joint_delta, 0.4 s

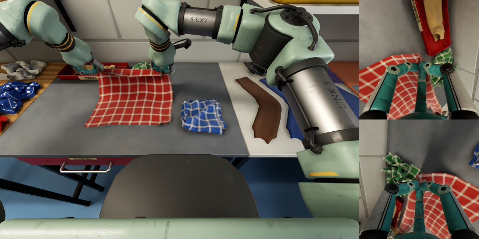R joints 104 3 -91 81 -137 102 59, 608 60 902, 50 1 -87, -85 21 -49, 0, tips 0 -8 144, 3 6 143, -7 5 144. L joints 109 56 -98 98 -125 88 29, 606 346 902, 50 1 -87, 85 20 49, 1, tips 0 8 142, 3 -7 141, -9 3 141. Torso joints 178. Base. Head 0 52. Camera 101 2 1207, 62 0 -79, 0 -100 0

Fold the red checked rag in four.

R511501507519544541490523t500522485i477483478m527483476 L524515491523535562468517t500483489i480516480m527507481 B500500500
